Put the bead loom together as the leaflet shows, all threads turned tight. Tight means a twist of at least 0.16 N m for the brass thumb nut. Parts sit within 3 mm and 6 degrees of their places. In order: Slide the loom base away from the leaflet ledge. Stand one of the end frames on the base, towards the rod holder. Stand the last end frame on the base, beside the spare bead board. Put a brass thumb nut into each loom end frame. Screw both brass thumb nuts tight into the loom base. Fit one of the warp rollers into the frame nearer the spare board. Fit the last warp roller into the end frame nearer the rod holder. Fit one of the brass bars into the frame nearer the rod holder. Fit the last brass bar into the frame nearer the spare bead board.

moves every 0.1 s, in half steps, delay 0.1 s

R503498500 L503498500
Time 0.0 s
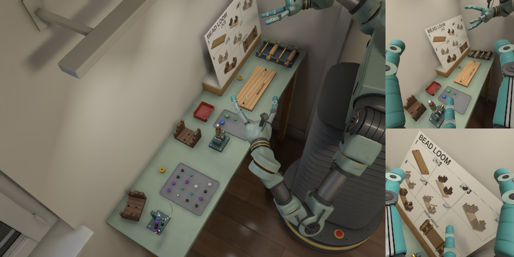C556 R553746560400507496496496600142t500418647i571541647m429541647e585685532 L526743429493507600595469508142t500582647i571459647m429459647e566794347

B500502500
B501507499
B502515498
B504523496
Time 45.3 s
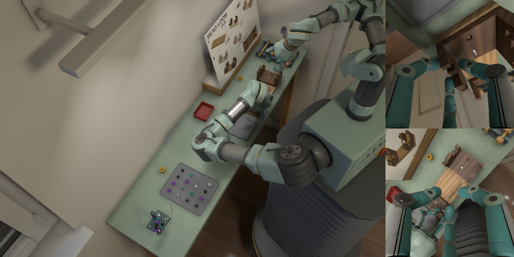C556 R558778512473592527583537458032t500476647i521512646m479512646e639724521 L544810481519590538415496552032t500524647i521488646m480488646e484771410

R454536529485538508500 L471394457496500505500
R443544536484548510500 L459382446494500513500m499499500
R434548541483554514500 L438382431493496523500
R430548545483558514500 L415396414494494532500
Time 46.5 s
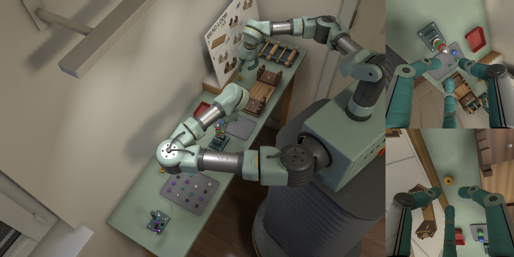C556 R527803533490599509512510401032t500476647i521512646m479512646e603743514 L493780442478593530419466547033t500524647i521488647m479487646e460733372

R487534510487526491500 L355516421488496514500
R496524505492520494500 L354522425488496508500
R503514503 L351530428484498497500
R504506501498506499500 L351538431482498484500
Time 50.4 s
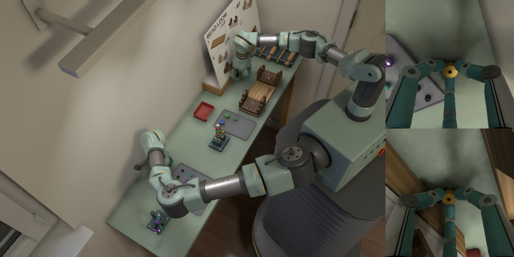C556 R525822534496600503498503400019t500482646i514508646m485509646e593752508 L434822415495600503414495551018t500517646i514492646m484491646e462745349

Ri490495495
hold
hold
R504488498 L503476500
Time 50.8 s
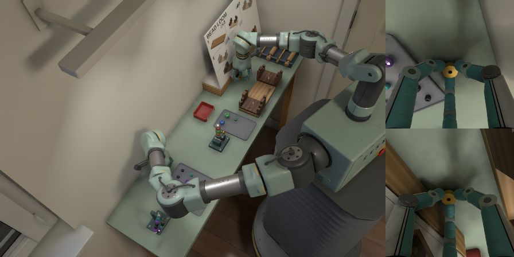C556 R525822534496600503498503400019t500482646i514508646m485509646e594752508 L434822415495600503414495551018t500517646i514492646m484491646e462745349

R503476500 L504450501
R503460500500498500500 L513412506502496504500
R504446498502496501500 L531386513505492507500
R512430495508488506500 L563376528510488516500e497454485
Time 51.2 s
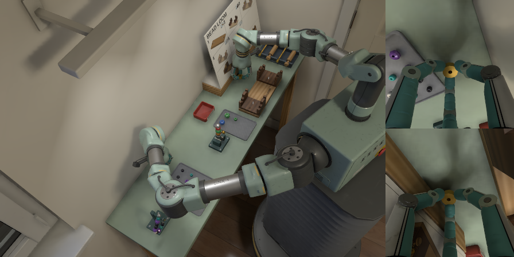C556 R525817534496600503499503400019t500482646i514508646m485509646e594749509 L435811416494600503414493550018t500517646i514492646m484491646e462741347

R525418492514480512500 L591378541516484524500e498460490
R543412490521474515500 L621394556522484529500e496468505
R560416485524470515500 L634410565528484529500e495486525
R574424481519468508500 L642428574531486522500t500489494i485507492m516509491e493498552
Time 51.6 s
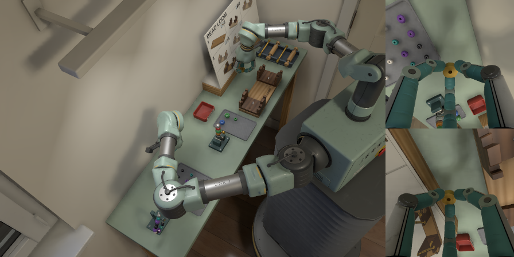C556 R530804533487598512511514402019t500482646i514508646m485509646e608744516 L451793424478597513412474540018t500517646i514492646m484491646e461735346

R582434478512468502500t500510496i490494495m511491494 L643438582531486513500t500488494e489502580
R588448478504468493500 L642452587527486499500e490502604
R590462477498470487500 L642460590522486490500i485508492m517509491
R587474482489472482500t500511495i488493494m513491493 L641466594517488483500
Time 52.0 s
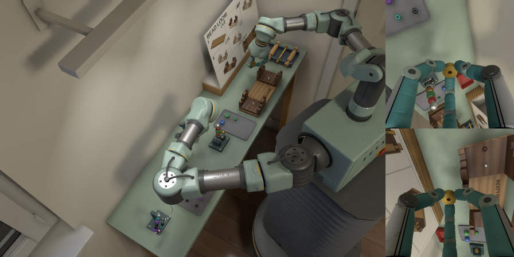C556 R544794530486598515529518406019t500482646i514508646m485509646e623737520 L475784439472592527410465527018t500517646i514491646m484491646e460735360

R577490484483476480500t500512494i487492493m514490491 L641472597516488482500
R560506488481480479500t500511495i489493494m513491492 L638480600514488480500
R545516491483484483500t500509496i491495496m510492494 L637488601511488478500
R528520492489488488500 L633494606502486476500
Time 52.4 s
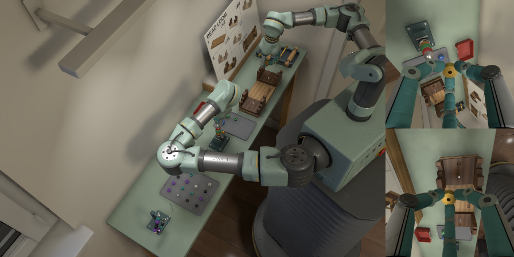C556 R555794528496600504542506410018t500482646i514508646m485509646e628734521 L498780456480592533405473518018t500517646i514491646m484491646e463737386

R518520494492492494500 L631502609491486474500
R510518495495494496500i491495495 L628512615477486472500
R507514498497494497500 L624522617467486474500
R503510497 L615540612460484479500
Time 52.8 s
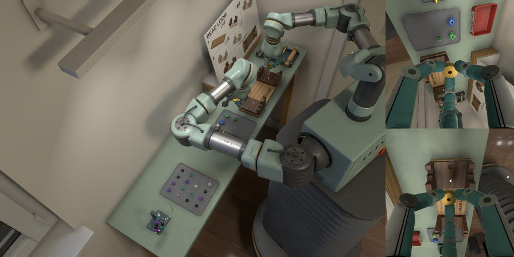C556 R557798527499600500546501411019t500482646i514508646m485509646e628735521 L520782475493597522401490512018t500517646i514491646m484491646e475739414

R501508498 L602556603460484485500
R501506496500498500500 L576564578469486490500
R501504496 L548564552481490494500
L522554527491494498500
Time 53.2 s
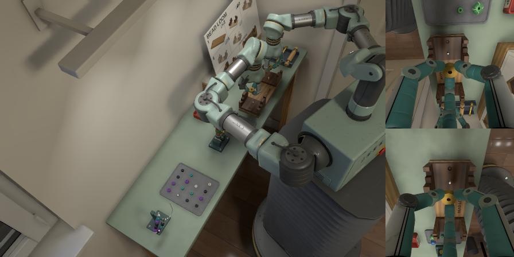C556 R558800527499600500548500412019t500482646i514508646m485509646e628736521 L534792490499600502400499505018t500517646i514491646m484491646e493743433

L509542511497496497500
L503530503
L503522500500498500500
L501514498500498500500
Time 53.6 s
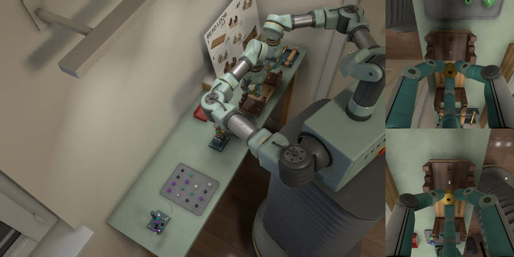C556 R557800527499600500548500412019t500482646i514508646m485509646e628736521 L536799491500600500400500503018t500517646i514491646m484491646e496747434

hold
hold
Lt500489495i484507491m517510490
hold
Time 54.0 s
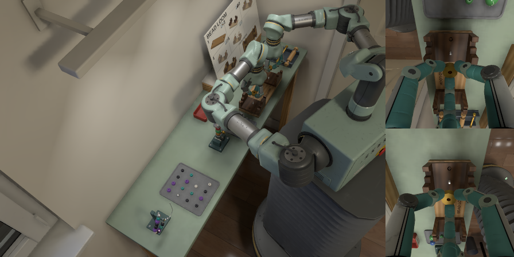C556 R558800527499600500548500412019t500482646i514508646m485509646e628736521 L536800492500600499400500502018t500517646i514491646m484491646e496747434

hold
L500496497
hold
R498496496 L497496495
R497496495
hold
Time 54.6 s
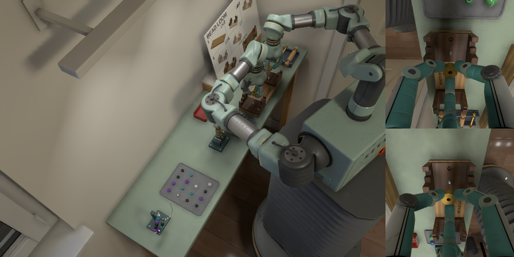C556 R558800527499600500548500412019t500482646i514508646m485509646e628736521 L536800492500600500400500502018t500517646i514491646m484491646e495747434

hold
hold
R501500498 L498502496i485507492m518508490
R504506498500500497500 L497508495
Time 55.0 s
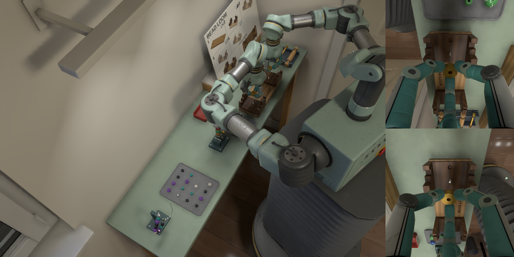C556 R557800527499600500548500412019t500482646i514508646m485509646e628736521 L535800491500600500400500502018t500517646i514491646m484491646e495747434

R504522498 L497522495
R503536497 L498536496e501514496
R500548497 L498548496
R500552497 L500552497
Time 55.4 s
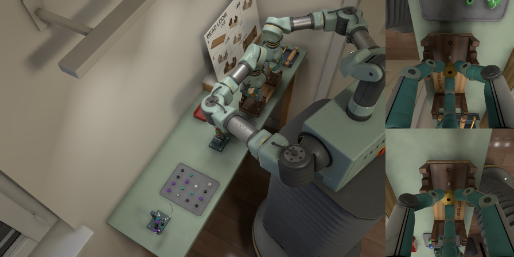C556 R558805527501600500548499412019t500482646i514508646m485509646e627739521 L535805491500600500400500502018t500517646i514491646m484491646e495750433

R500548497 L500546497
R500536497 L501536496
R500524497 L500524497
R500518497 L500518497
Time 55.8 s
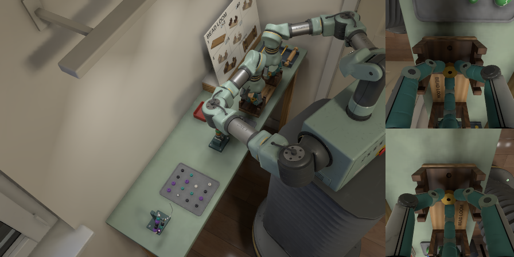C556 R558813527501600500548499412019t500482646i514508646m485509646e627744520 L535813491500600499400500502018t500517646i514491646m484491646e496754432

Ri492494496m510491494 L500512497
hold
Rt500510495i491494495m511490493
Rt500511495i489494494m512489493 L498502496502500501500
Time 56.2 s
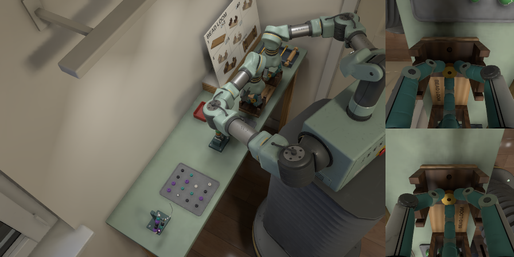C556 R558814527501600500548499412018t500483646i514508646m485509646e627744520 L535814491500600499400500502018t500516646i514491646m484490646e497755432

Rt500512494i487493493m514489492
Rt500513494i486492492m515488491 Lt499491496m517510490
hold
Rt500506497i493496496m508494496 Lt500495498i492503496m509505496
Rt500499500i501500500m501500500 Lt500499500i501500500m501500500
Rt500498500i502501500m499501500 Lt500502500i501499500m499499500
Rt500497500i503501500m497501500 Lt500503500i503499500m498499500
Ri503502500 Lt500503500i503499500m498499500
